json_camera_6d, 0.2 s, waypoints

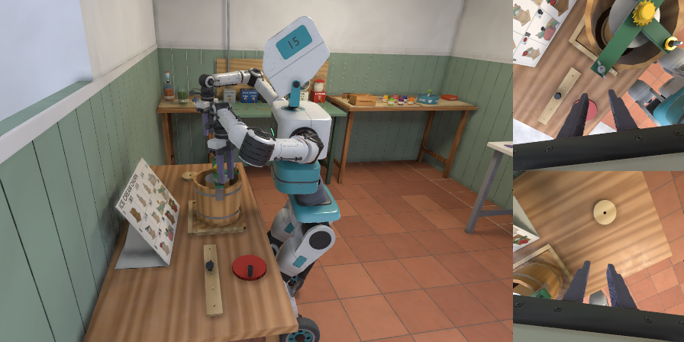R -250 -203 1637, -3 91 42, 45 -36 82, 34. L -116 27 1217, 3 92 39, 57 -33 75, 40. Base. Camera 823, 4 -91 -42
{"right": {"position": [-0.250, -0.203, 1.637], "rotation": [-0.894, -0.216, 0.394, 0.448, -0.363, 0.817], "gripper": 0.034}, "left": {"position": [-0.116, 0.027, 1.217], "rotation": [-0.820, -0.203, 0.536, 0.572, -0.333, 0.749], "gripper": 0.040}, "base": [0.000, 0.000, 0.000]}

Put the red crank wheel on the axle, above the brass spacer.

{"right": {"position": [-0.250, -0.203, 1.637], "rotation": [-0.894, -0.216, 0.393, 0.448, -0.364, 0.817], "gripper": 0.034}, "left": {"position": [-0.109, 0.069, 1.182], "rotation": [-0.878, -0.140, 0.457, 0.475, -0.357, 0.804], "gripper": 0.040}, "base": [0.000, 0.000, 0.000]}
